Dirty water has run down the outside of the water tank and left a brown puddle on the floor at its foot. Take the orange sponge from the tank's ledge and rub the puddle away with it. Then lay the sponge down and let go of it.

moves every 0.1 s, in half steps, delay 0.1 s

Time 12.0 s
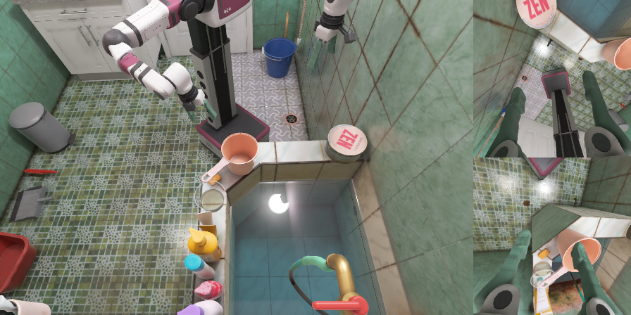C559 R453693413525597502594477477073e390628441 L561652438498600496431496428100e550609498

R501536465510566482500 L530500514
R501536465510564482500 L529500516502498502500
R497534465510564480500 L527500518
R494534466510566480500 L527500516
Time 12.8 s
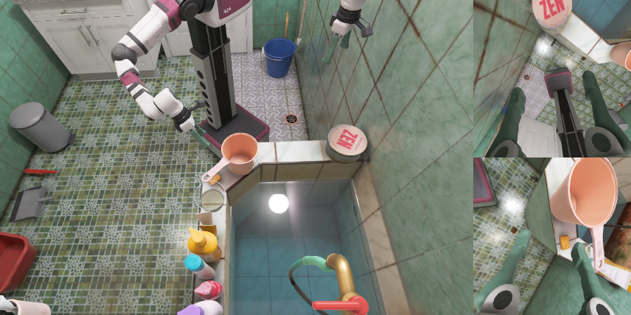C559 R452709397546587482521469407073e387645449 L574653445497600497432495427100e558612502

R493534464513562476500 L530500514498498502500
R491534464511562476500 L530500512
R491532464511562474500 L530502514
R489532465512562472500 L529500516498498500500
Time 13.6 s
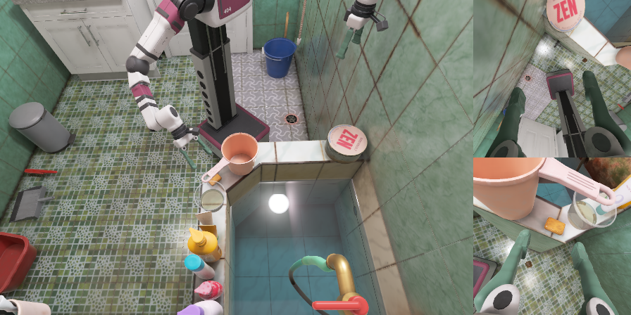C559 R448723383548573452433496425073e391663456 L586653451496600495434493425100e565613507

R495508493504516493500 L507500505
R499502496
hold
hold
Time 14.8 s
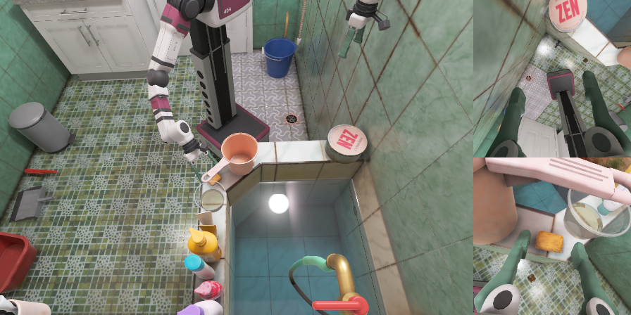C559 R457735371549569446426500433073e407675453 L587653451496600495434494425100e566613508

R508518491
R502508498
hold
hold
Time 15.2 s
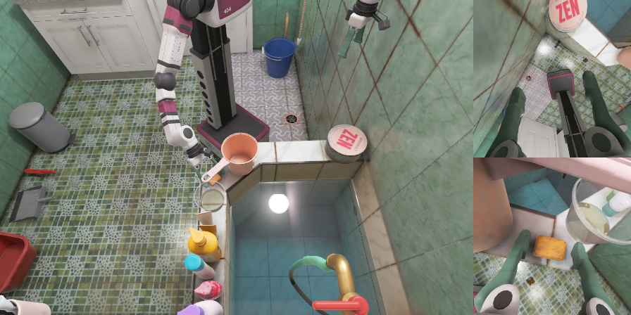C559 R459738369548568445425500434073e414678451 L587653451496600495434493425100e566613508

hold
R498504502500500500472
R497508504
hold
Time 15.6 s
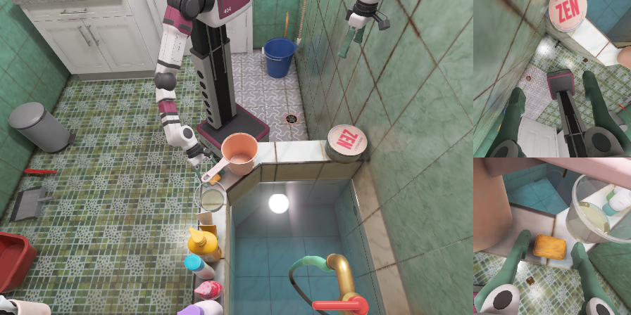C559 R459739369548568445425500434073e414679452 L587653451496600495434493425100e566613508

hold
hold
hold
R502500500500500500496
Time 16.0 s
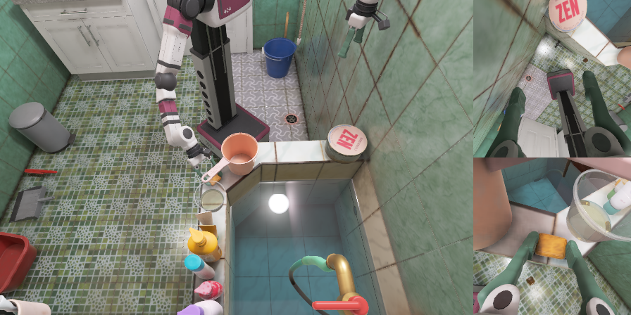C559 R459739370548568445425500434045e414679452 L587653451496600495434493425100e566613508

hold
R500500500
hold
hold
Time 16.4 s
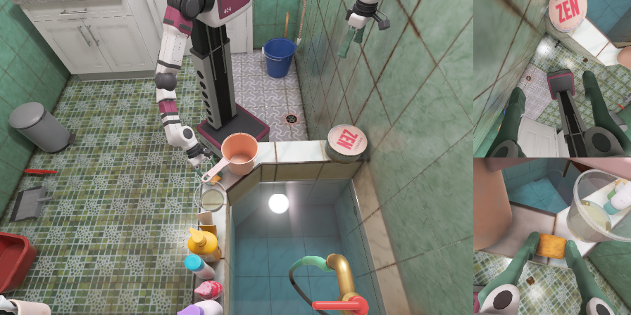C559 R459739370548568445425500434044e414679452 L587653451496600495434493425100e566613508

R497488505
R491476513
R479470524
R471470541500498500500
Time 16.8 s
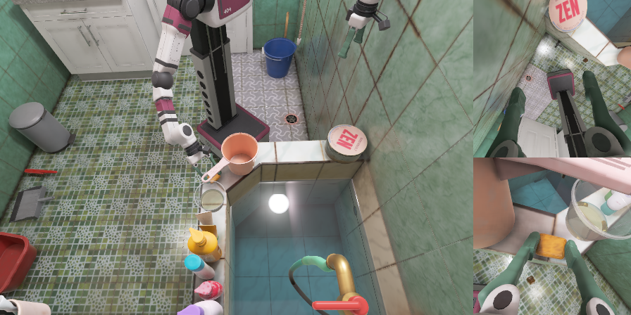C559 R457736371548568445425499434044e411678453 L587653451496600495434493425100e566613508

R467478563498496498500
R466490581498492498500
R472504588498488498500
R484518591498486498500
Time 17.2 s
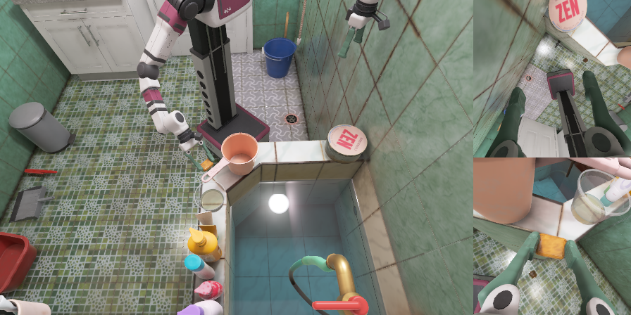C559 R451733384550568446427499432044e396673462 L587653451496600495434493425100e566613508

R497534587497486495500
R506542581497486495500
R512540562498490498500
R512532541500492498500
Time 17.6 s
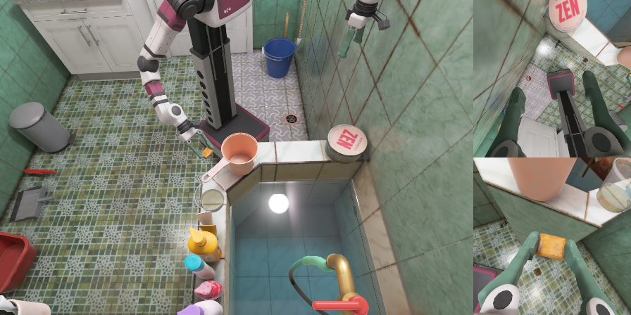C559 R449740404557565450435499424044e392677477 L587653452496600495434493425100e566613508

R506520520
hold
R500500500500500500500
hold
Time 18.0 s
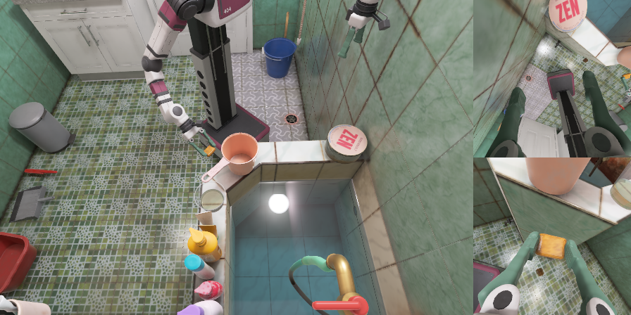C559 R451743408559565452437500423044e395680482 L587653452496600495434493425100e566613508

R500500500
R500502500 L500502500
R500508500e500510500 L500510500e500510500
R500516500e500518500 L500518500e500520500
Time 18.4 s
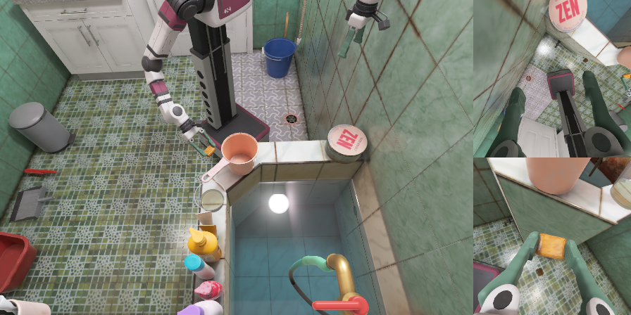C559 R451744408559565452437500423044e395680482 L587654451496600495434493425100e566613508

R500522500e498524500 L500522500e500524500
R500528500e500528500 L500526500e500528500
R500534500e500534500 L500532500e500534500
R500540500e502540500 L500540500e500540500
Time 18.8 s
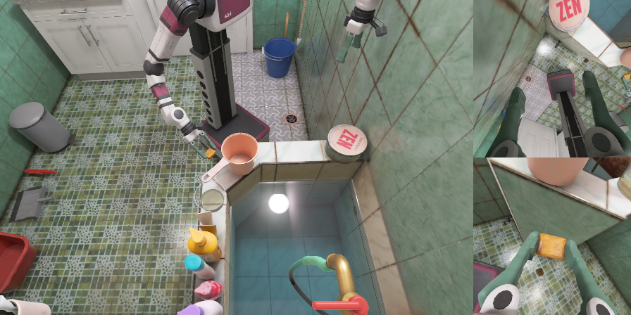C559 R451750408559565452437500423044e395685482 L587659451496600495434493425100e566618508

R500544500e504544501 L500546500e502548500
R500548500e506544501 L500548500e502550500
R500544500e504544501 L500544500e502546500
R500542500e502542500 L500542500e502544500
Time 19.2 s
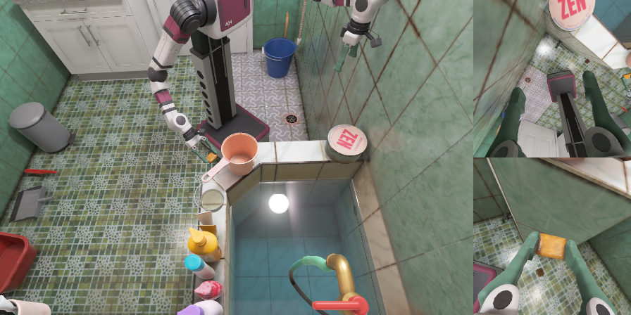C559 R451758408559565452437500423044e396694482 L587668451496600495434493425100e566628508

R500540500e500540500 L500540502e500542500
R500538500e498540502 L500538502e500540500
R500538500e498540502 L500538500e500538500
R500540502e500540502 L500540500e500540500
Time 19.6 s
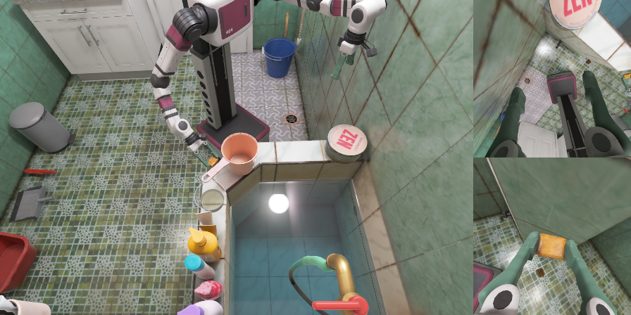C559 R451769408559565452437500423044e396704482 L587678452496600495434493425100e566638508

R500538502e500540502 L500538500e500538500
R500540500e500540500 L500540500e500540500
R500540500e500540500 L500538500e500540500
R500542500e502542500 L500542500e500542500
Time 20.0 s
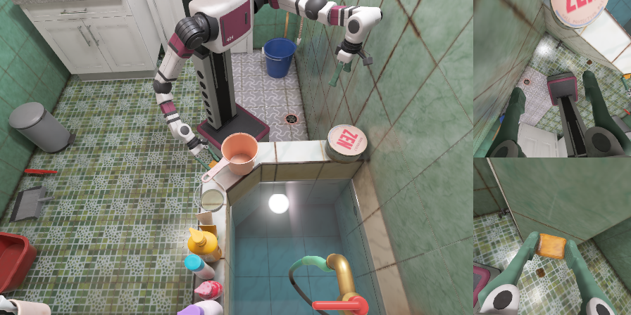C559 R451778408559565452437500423044e396712482 L587687451496600495434493425100e566646508

R500540500e500540500 L500540500e500542500
R500538500e498540500 L500540500e500540500
R498540500e500542500 L500540500e500542500
R498540500e500542500 L500540500e500542500
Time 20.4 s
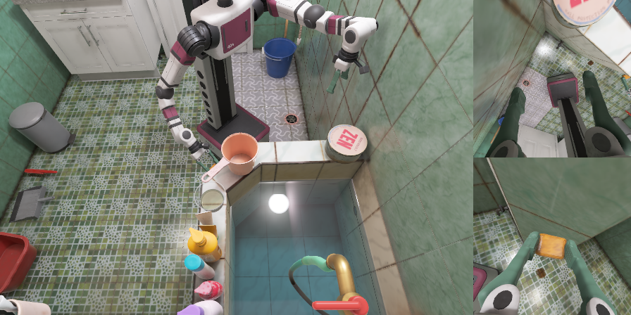C559 R451786408559565452437500423044e396721482 L587696451496600495434493425100e566655508

R500540500e500540500 L500540500e500540500
R500538500e500540500 L500538500e500540500
R500538500e500540502 L500538500e500540500
R500538500e500540502 L500538502e500540500
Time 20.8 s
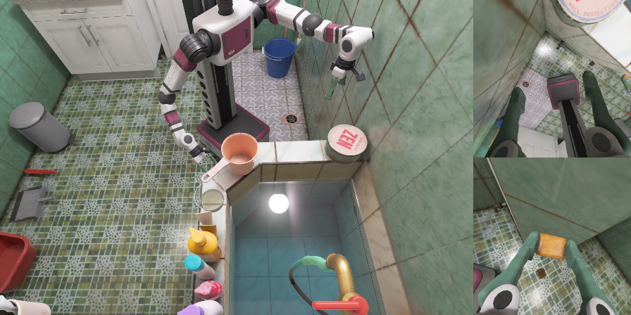C559 R451795408559565452437500423044e396730482 L587705451496600495434493425100e566664508

R500538500e500540502 L500538500e500538500
R500538500e500538500 L502538500e500538500
R500538500e500538500 L500538500e500538500
R500538500e500538502 L500538500e500540500
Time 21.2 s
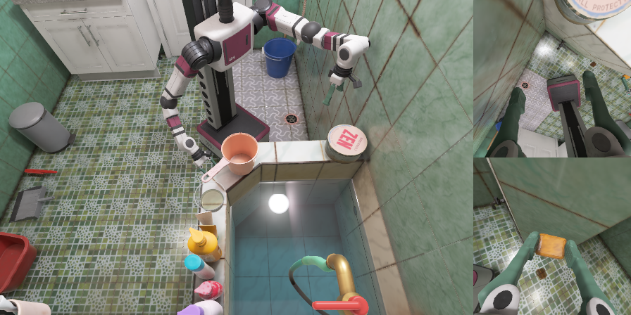C559 R451804408559565452437500423044e396739482 L587714451496600495434493425100e566673508

R500538502e500538502 L500538500e500538500
R500536502e498538502 L500536500e500538500
R500538500e500540500 L500538500e500540500
R500542500e502542500 L500542500e502542500
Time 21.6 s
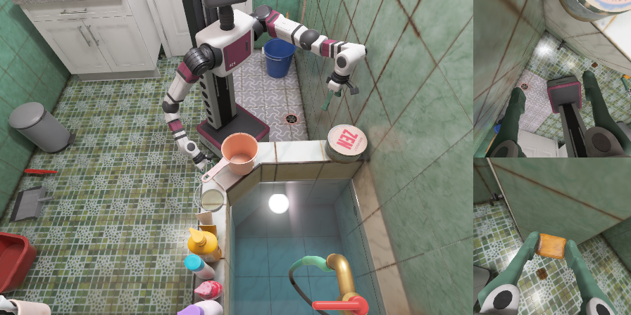C559 R451811408559565452437500423044e396747482 L587721451496600495434493425100e566681508

R500538500e500540500 L500540500e500540500
R500538500e498538500 L500538500e500538500
R500542500e502542500 L500540500e500542500
R500540500e502542500 L500540500e500542500
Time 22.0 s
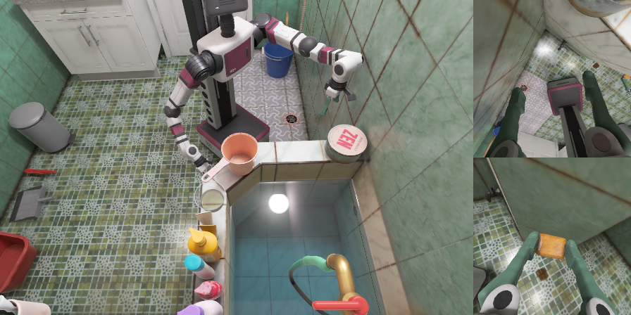C559 R451821408559565452437500423044e396756482 L587731451496600495434493425100e566690508

R500536500e498538500 L500536500e500538500
R500536500e498538500 L500536500e500536500
R500540500e500540500 L500540502e500540500
R500540500e500540500 L502540500e500542500
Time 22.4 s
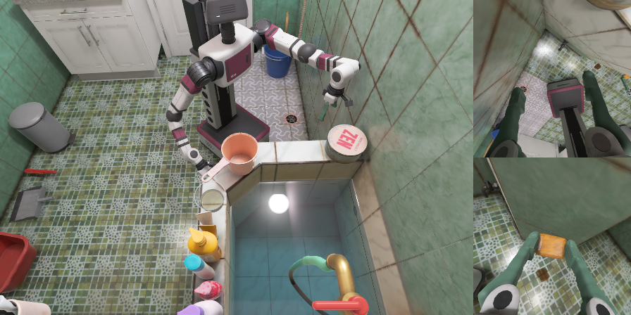C559 R451830408559565452437500423044e396765482 L587740451496600495434493425100e566699508

R500538500e500540502 L502540500e500540500
R500538500e500538502 L500538500e500538500
R500536500e498536500 L500534500e500536500
R500530500e494534499 L500530500e498530500
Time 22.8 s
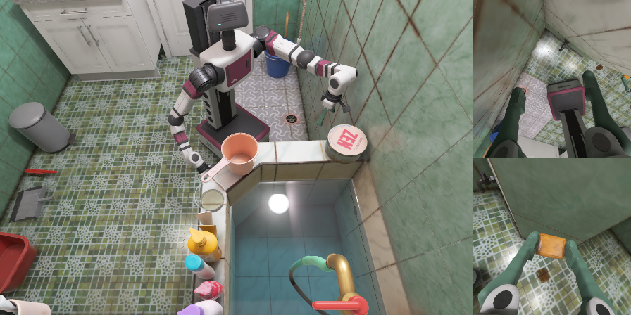C559 R451838408559565452437500423044e396773482 L587748451496600495434493425100e566707508

R500522500e492528500 L500524500e498522500
R500516500e496520501 L500516500e498516500
R500510500e500512500 L500508500
hold
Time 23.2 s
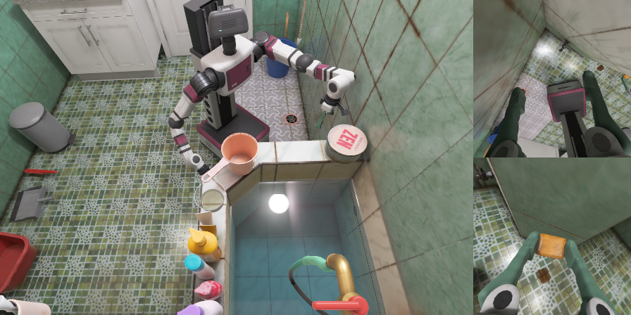C559 R451843408559565452437500423044e395779482 L587753451496600495434493425100e566712508

hold
hold
R500504500 L500504500
R500510500e500510500 L500510500e502514500
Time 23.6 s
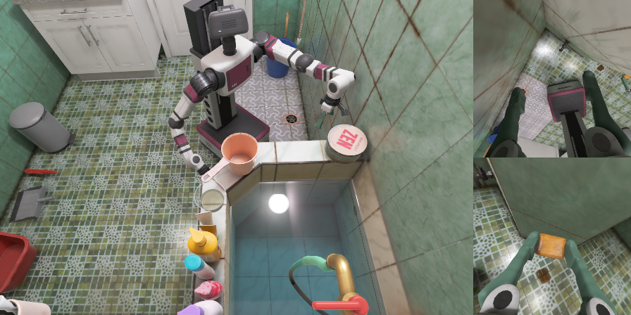C559 R451843408559565452437500423044e395780482 L587753451496600495434493425100e566712508

R500518500e500520502 L500520500e502522500
R500526500e498528502 L500528500e500528500
R500534500e498536502 L500534500e500534500
R500542500e500542500 L500540500e500544500
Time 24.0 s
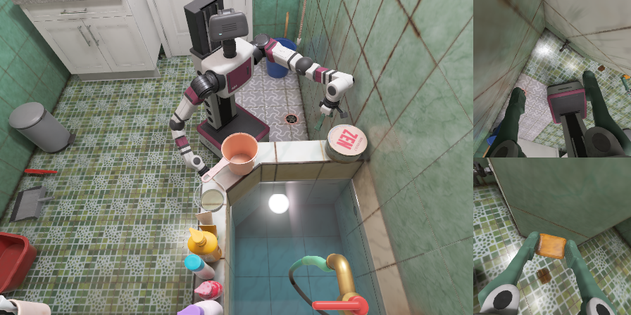C559 R451848408559565452437500423044e395784482 L587758451496600495434493425100e566717508

R500548500e506546501 L500548500e502552500
R500550500e508546502 L500550500e502552500
R500548500e506544501 L500546500e502548500
R500542500e502542502 L500542500e502544500
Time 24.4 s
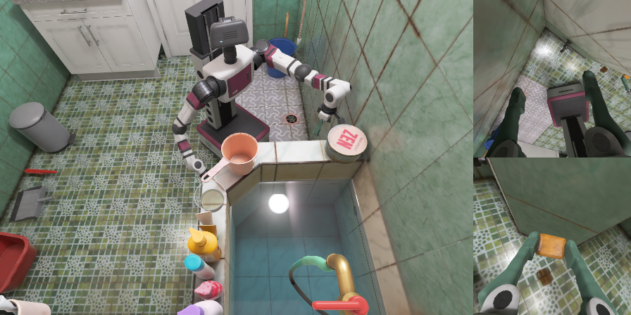C559 R451859408559565452437500423044e396793482 L587768451496600495434493425100e566727508

R500540500e500540502 L500542500e500542500
R498538500e498538502 L500538500e500538500
R500540500e500540502 L500538500e500540500
R500538502e498540502 L500538500e500540500
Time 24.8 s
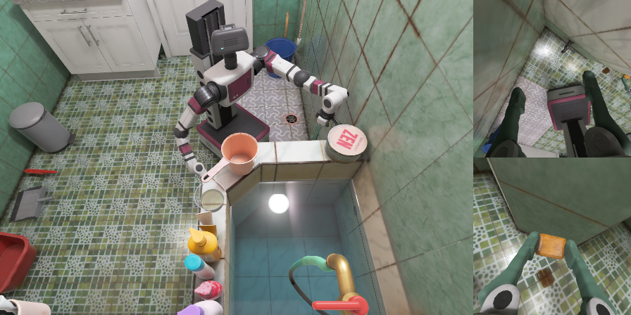C559 R451868408559565452437500423044e396803482 L587777451496600495434493425100e566736508

R500540500e500542502 L500542500e500542500
R500540500e500540500 L500540500e500540500
R500542500e502542500 L500540500e500542500
R500540500e500540502 L500540500e500542500
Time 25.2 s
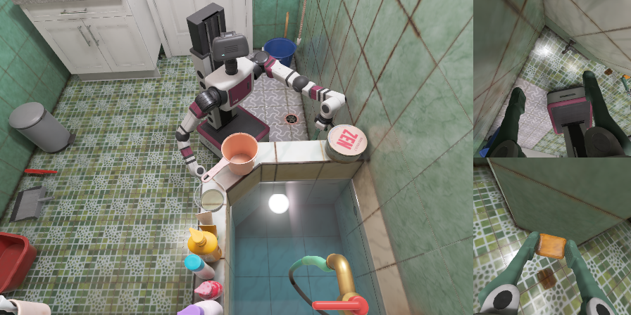C559 R451877408559565452437500423044e396811482 L587786451496600495434493425100e566745508

R500538500e498540500 L500538500e500540500
R500540500e498540502 L500540500e500540500
R500542500e500542502 L500542500e500544500
R500542500e502542500 L500544500e502544500
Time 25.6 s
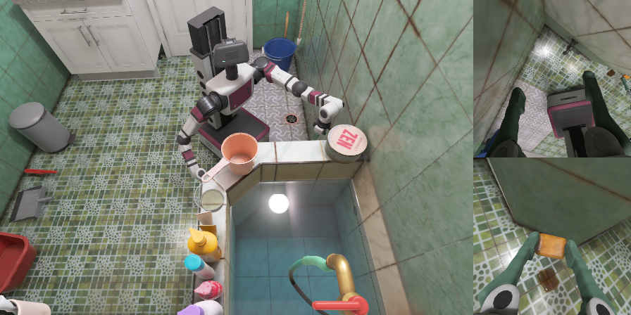C559 R451885408559565452437500423044e396821482 L587794451496600495434493425100e566754508

R500538500e500538500 L500538500e500540500
R500538500e500538502 L500536500e500538500
R500538500e500540502 L500538500e500538500
R500538500e498540502 L500538500e500538500
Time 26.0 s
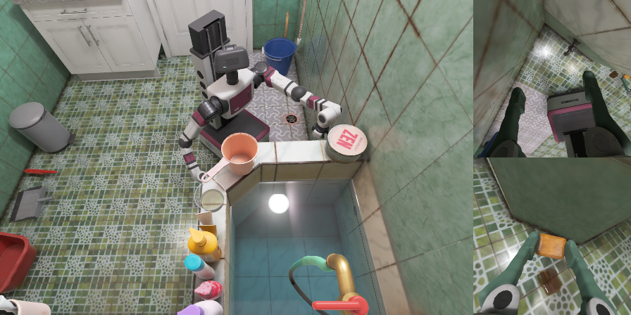C559 R451894408559565452437500423044e396829482 L587804451496600495434493425100e566763508

R500540500e500542500 L500540500e500542500
R500540500e500540500 L500540500e500542500
R500538500e500540500 L502540500e500540500
R500538500e500540502 L500538500e500540500
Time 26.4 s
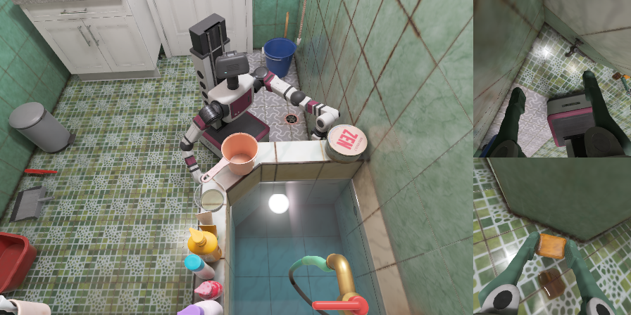C559 R451903408559565452437500423044e396838482 L587813451496600495434493425100e566772508

R500536500e498538502 L500536500e500538500
R500530500e494534501 L500530500e498530500
R498520500e492526498 L500520500e498518500
R498512500e496514499 L500512500
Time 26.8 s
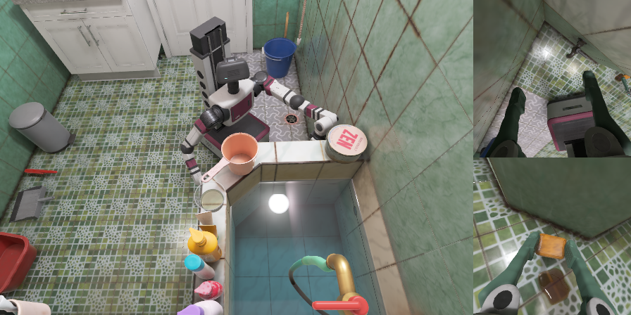C559 R451911408559565452437500423044e395846482 L587820451496600495434493425100e566780508

hold
hold
R497510504
R491524506
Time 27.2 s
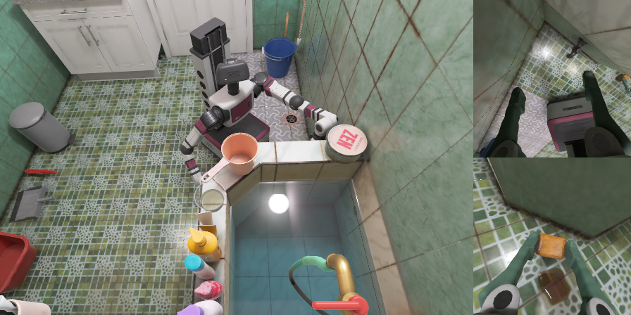C559 R451911408559565452437500423044e395848482 L587821451496600495434493425100e566781508

R484536509
R479546512
R479552512502500502500
R482552511
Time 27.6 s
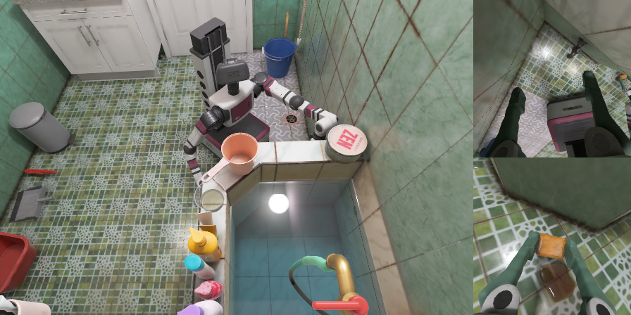C559 R447920410559565452437500422044e398851484 L587821451496600495434493425100e566781508

R488546508
R491540504502502502500
R496530501
R496520499
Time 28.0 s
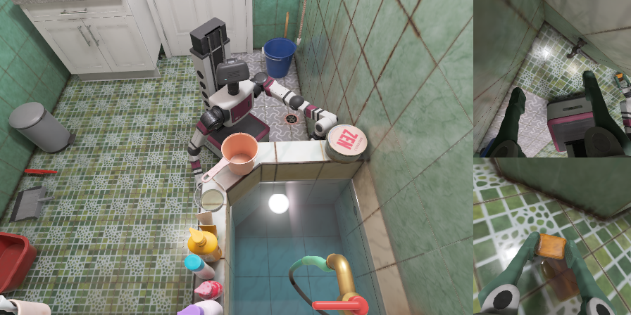C559 R444929412559566453437500423044e404855484 L587821451496600495434493425100e566781508

R490510488
R480504476500500502500
R467502461
R459502451
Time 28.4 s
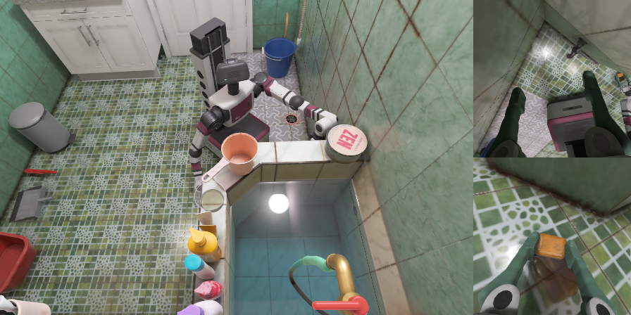C559 R442932409558566452437500423044e407856480 L587821451496600495434493425100e566781508

R462498456
R469498471
R488502500
R507502524
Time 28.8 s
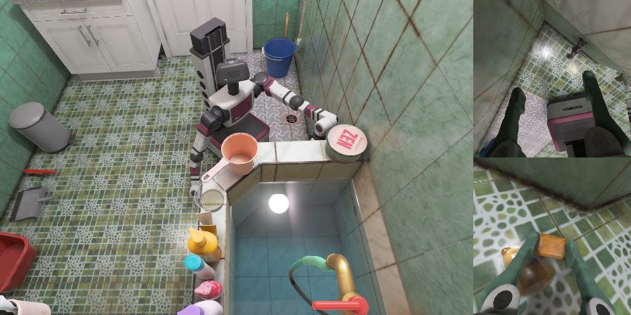C559 R434932400558566453437500423044e410855470 L587821451496600495434493425100e566781508

R527500550
R538500565502500500500
R535500560
R524498545500500500500
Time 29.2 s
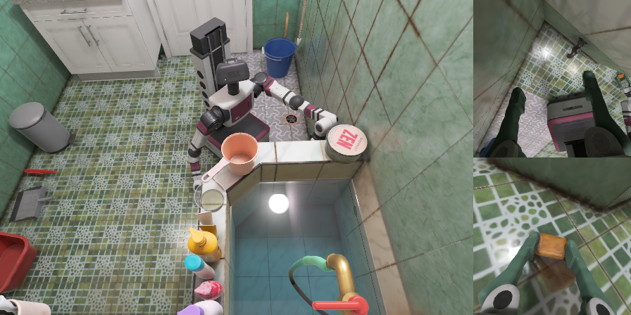C559 R439932410557567453436500423044e405855481 L587821451496600495434493425100e566781508

R499500516
R473500484
R450500455500498500500
R436502440
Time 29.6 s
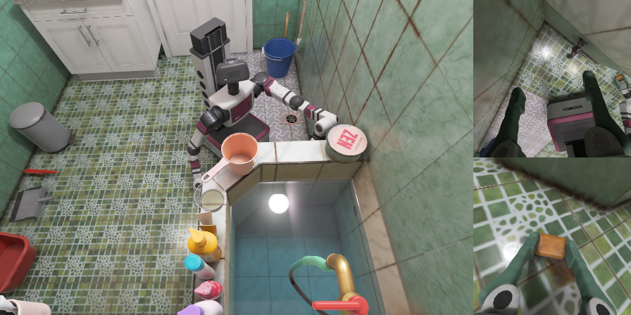C559 R437932412557567453436500423044e404855484 L587821451496600495434493425100e566781508

R443500446
R458500465
R486500499502502502500
R514500533
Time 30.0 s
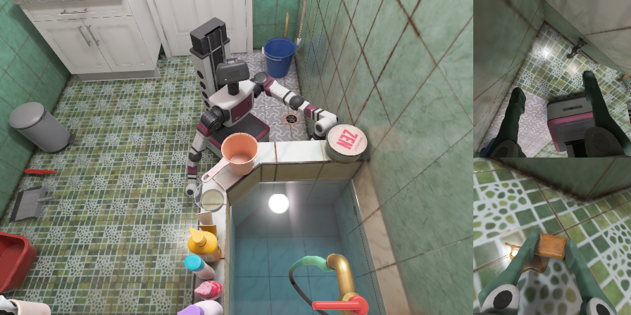C559 R427932403558567453437500422044e408854471 L587821451496600495434493425100e566781508

R535500562
R548500577
R542500567
R525498548
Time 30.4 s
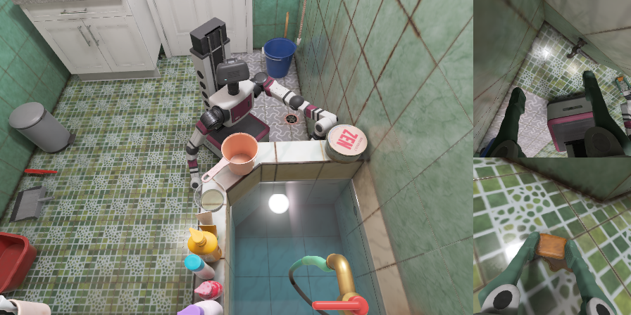C559 R435932417556568453436500423044e402854485 L587821451496600495434493425100e566781508

R497500514500498500500
R469500480
R448500453
R436502440502500500500
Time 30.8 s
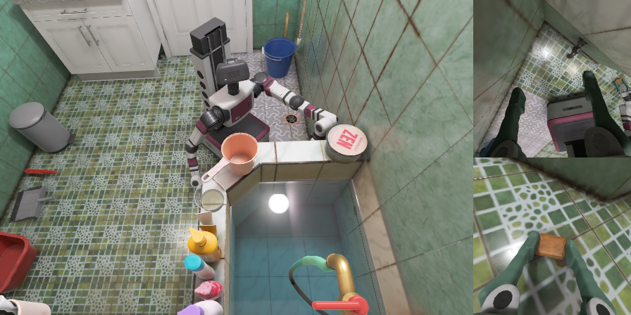C559 R432932417557568454437500423044e401853488 L587821451496600495434493425100e566781508

R445500448
R462498468
R487500502
R512502533
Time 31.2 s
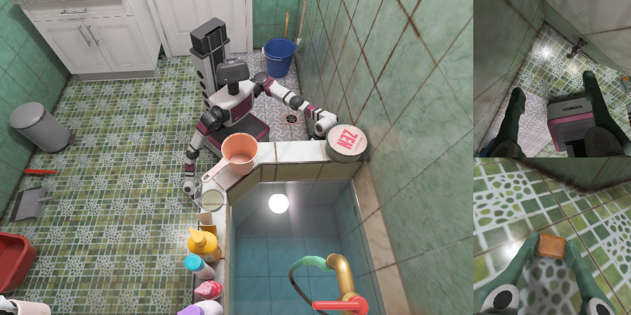C559 R422932408557568454437500422044e403853475 L587821451496600495434493425100e566781508

R531500557
R540500567500500502500
R532500555
R517498536
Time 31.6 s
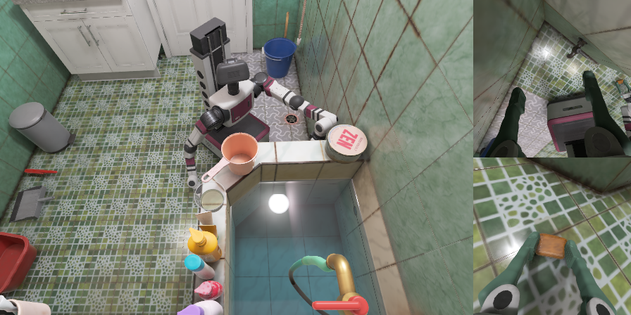C559 R428932420555569454437499423044e399852487 L587821451496600495434493425100e566781508

R496498509
R477500483
R463500462
R459500451502500500500
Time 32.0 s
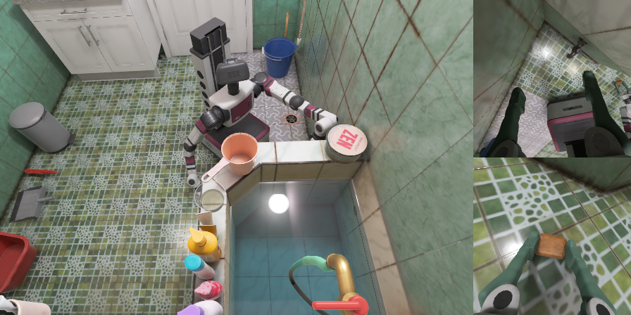C559 R426932420556569454437499423044e398852490 L587821451496600495434493425100e566781508

R466500457
R476496469
R484484487
R489468506502500502500
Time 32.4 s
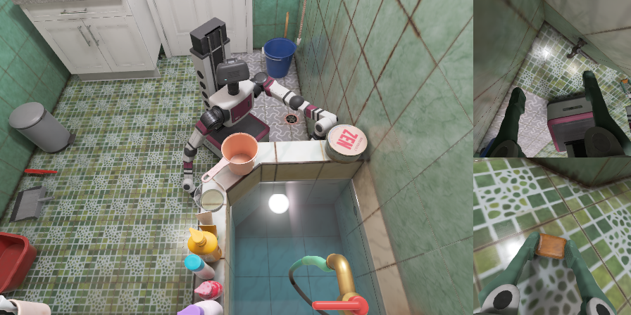C559 R419931412556570455437500423044e400851479 L587821451496600495434493425100e566781508

R485450526503500505500
R479440543503500505500
R477440555502500502500
R477448557502500502500
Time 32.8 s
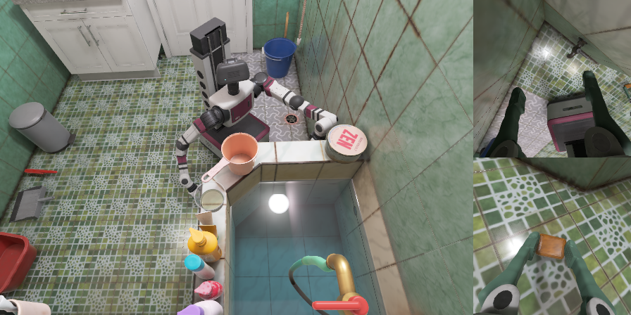C559 R415920419553572456437499423044e388843487 L587821451496600495434494425100e566781508

R478460549
R485472536
R492486519
hold
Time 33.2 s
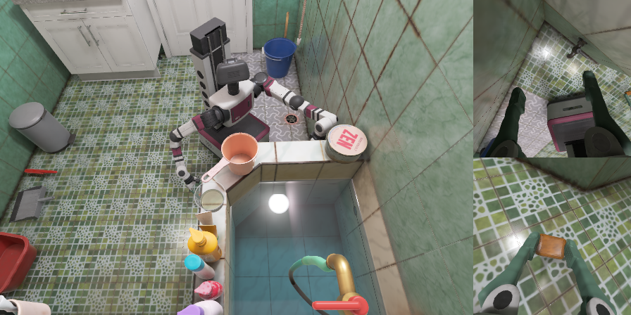C559 R411912428552573457437499423044e379832496 L587821451496600495434494425100e566781508

hold
hold
R500498500 L500498500
R500494500 L500494500
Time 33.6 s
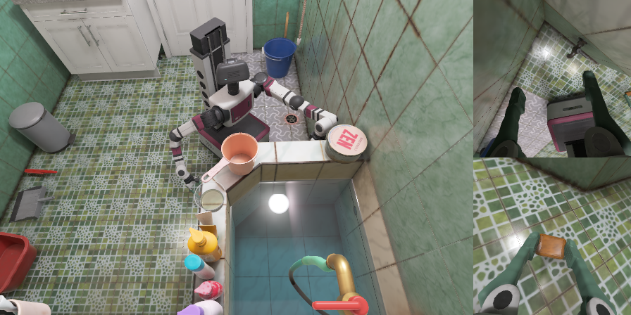C559 R411912428553573457437499423044e379831497 L587821451496600495434493425100e566781508

R500488500e500488500 L500486500e502492500
R500480500e502480498 L500480500e502486500
R500474500e502474498 L500476500e502476500
R500470500e500470500 L500470500e500470500
